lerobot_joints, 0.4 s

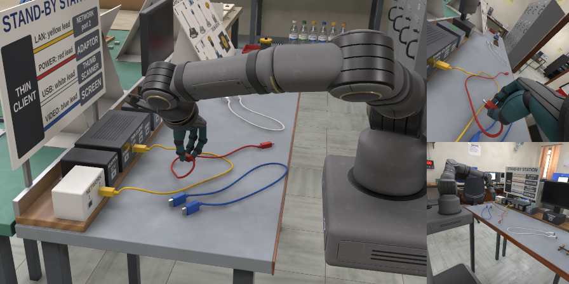R joints -71 59 -75 97 20 76 114, 451 25 90, 14 -9 -99, -46 -89 2, 8, tips 13 28 104, 17 48 105, 3 49 105. Torso joints 517. Base. Camera 253 924 552, 14 -89 -43, -99 -17 2
{"j1.pos": -70.8, "j2.pos": 59.4, "j3.pos": -75.0, "j4.pos": 97.1, "j5.pos": 19.7, "j6.pos": 76.0, "j7.pos": 114.1, "grip.pos": 9, "thumb_x.pos": 12.9, "thumb_y.pos": 28.2, "thumb_z.pos": 103.8, "index_x.pos": 17.4, "index_y.pos": 48.3, "index_z.pos": 105.2, "middle_x.pos": 3.1, "middle_y.pos": 48.5, "middle_z.pos": 104.7, "t1.pos": 516.6, "forward.pos": 0.0, "left.pos": 0.0, "turn_left.pos": 0.0}

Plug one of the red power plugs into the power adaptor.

{"j1.pos": -75.6, "j2.pos": 58.1, "j3.pos": -73.0, "j4.pos": 101.9, "j5.pos": 17.9, "j6.pos": 61.0, "j7.pos": 102.4, "grip.pos": 0, "thumb_x.pos": 14.5, "thumb_y.pos": 38.4, "thumb_z.pos": 100.7, "index_x.pos": 17.3, "index_y.pos": 41.1, "index_z.pos": 102.8, "middle_x.pos": 3.3, "middle_y.pos": 45.7, "middle_z.pos": 103.5, "t1.pos": 516.2, "forward.pos": -0.1, "left.pos": 0.0, "turn_left.pos": 0.0}
